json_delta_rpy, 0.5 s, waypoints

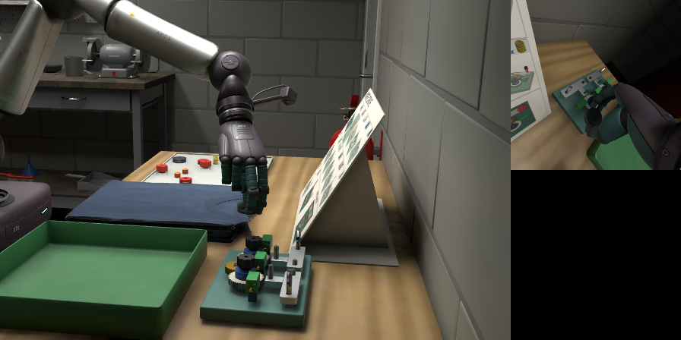R 616 -101 113, -1 1 -100, 35 -94 -1, 32, tips 15 23 124, 24 69 125, 6 71 125, -10 42 56, -22 42 51. Base. Camera 733 -1094 412, -11 97 -24, 99 11 2

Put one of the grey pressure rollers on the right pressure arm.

{"arm": {"position": {"x": 45.9, "y": -133.6, "z": -12.6}, "rotation": {"roll": -0.3, "pitch": -0.1, "yaw": -13.8}, "grip": 0.18, "thumb": {"thumb_x": 1.0, "thumb_y": 13.1, "thumb_z": -3.0}, "index": {"index_x": -0.6, "index_y": -5.3, "index_z": -1.3}, "middle": {"middle_x": -0.2, "middle_y": -7.0, "middle_z": -2.5}, "ring": {"ring_x": -0.2, "ring_y": 0.2, "ring_z": -0.3}, "little": {"little_x": 0.7, "little_y": -0.7, "little_z": 0.5}}}
